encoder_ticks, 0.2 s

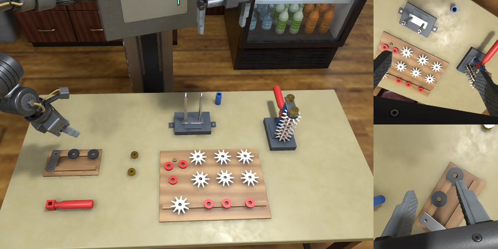R joints 111 63 -123 120 -63 23 -152, 384 -343 913, -19 35 -92, 88 47 0, 51. L joints 136 23 -91 125 -77 44 -164, 364 133 1173, 0 0 -100, 0 100 0, 110. Torso joints 706. Base. Camera 1020 -176 1672, -57 19 -80, 29 96 2
3313,2768,650,3409,1333,2306,318,51,3598,2315,1011,3469,1167,2553,185,110,706,0,0,2048

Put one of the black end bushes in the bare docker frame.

3230,2812,641,3356,1406,2279,321,51,3598,2315,1011,3469,1167,2553,184,110,706,0,0,2048
